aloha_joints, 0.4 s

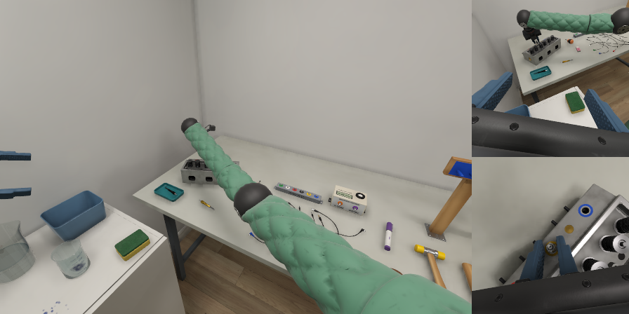R joints 66 -7 -25 37 -8 -100 67, 1088 -94 86, 15 -45 -88, -80 -58 16, 20. L joints 15 65 5 116 -67 61 -58, 687 417 328, 45 -81 -39, -88 -33 -33, 110. Torso joints 673. Camera 153 -12 636, 84 -18 -51, -21 -98 1
[0.255, 1.129, 0.080, 2.030, -1.170, 1.072, -1.007, 1.00, 1.160, -0.114, -0.433, 0.638, -0.146, -1.740, 1.167, 0.18, 0.673]

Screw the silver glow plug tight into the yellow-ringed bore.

[0.255, 1.129, 0.080, 2.030, -1.170, 1.072, -1.006, 1.00, 1.100, -0.062, -0.442, 0.807, -0.062, -1.705, 0.983, 0.18, 0.672]
